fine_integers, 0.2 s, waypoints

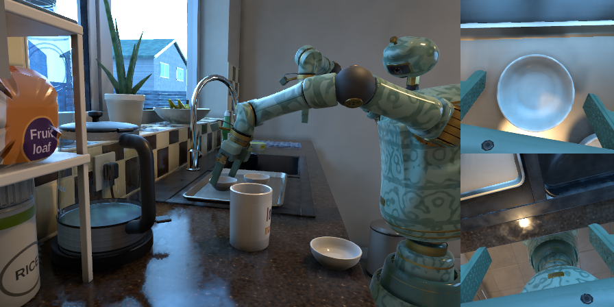R 447 3 218, 0 0 -100, 0 -100 0, 110. L 681 256 42, 37 -8 -93, -26 -97 -1, 110. Camera 475 1166 267, 20 -97 -16, -98 -21 3
44719,300,21798,31412,-5,-24,11000,68128,25573,4238,30229,-3974,5920,11000

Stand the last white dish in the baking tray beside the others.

44681,286,21836,31413,-4,-7,11000,64334,28794,9011,30250,-3945,5936,11000
